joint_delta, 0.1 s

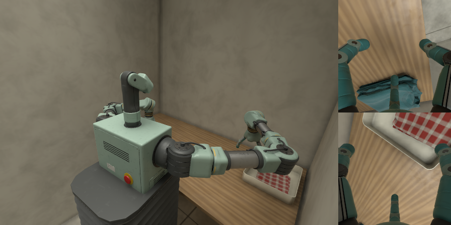R joints 86 56 -77 91 101 -98 -105, 613 -392 1004, 41 -7 -91, -89 17 -42, 142, tips 0 -82 146, 71 41 146, -71 41 146. L joints 76 55 -68 124 136 -130 114, 406 260 960, 0 0 -100, -100 0 0, 98, tips 0 57 147, 49 -29 146, -49 -29 146. Torso joints 357. Base. Camera -363 -441 1531, 77 53 -36, 57 -82 2

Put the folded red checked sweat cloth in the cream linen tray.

R523483473538521475562500t500500500i500500500m500500500 L499500500500499500500507t500505500i504498500m496498500 B500500500
